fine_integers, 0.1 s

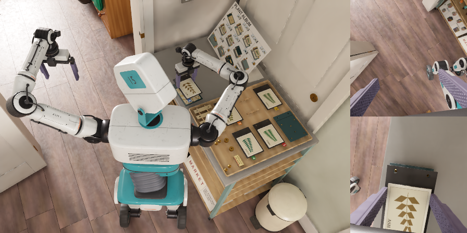R 512 -166 68, 0 0 -100, 51 -86 0, 91. L 324 433 313, 0 0 -100, 0 -100 0, 128. Base. Camera -583 -67 1476, 52 -3 -85, 2 -100 4
51237,-16580,6821,30295,8219,-49,9087,32391,43278,31308,31414,-2,8,12800,0,0,0

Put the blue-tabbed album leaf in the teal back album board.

51234,-16581,5821,30297,8217,-19,8097,32386,43271,31313,31413,-2,6,12800,1,-2,0
